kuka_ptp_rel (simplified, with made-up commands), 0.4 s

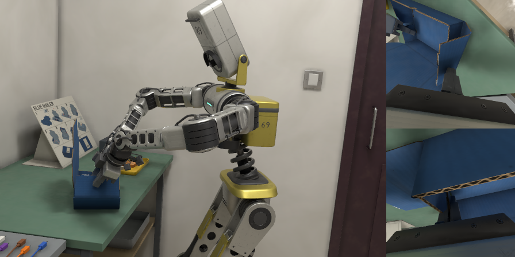R joints 83 32 -113 99 41 -58 -91, 532 -128 826, 56 0 -83, 0 100 0, 2. L joints 86 56 -103 110 74 -39 -113, 496 147 912, 42 -45 -79, 1 87 -49, 0. Torso joints 411. Base. Camera 457 1539 1376, -18 -96 -19, -98 17 7

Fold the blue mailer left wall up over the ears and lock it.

R: PTP_REL {A1 0.01, A2 0.06, A3 0.00, A4 0.02, A5 0.01, A6 0.05, A7 -0.03}
R: GRIP(0.2)
L: PTP_REL {A1 -0.94, A2 -3.24, A3 0.35, A4 -0.65, A5 -3.16, A6 -0.13, A7 4.35}
L: GRIP(51.9)
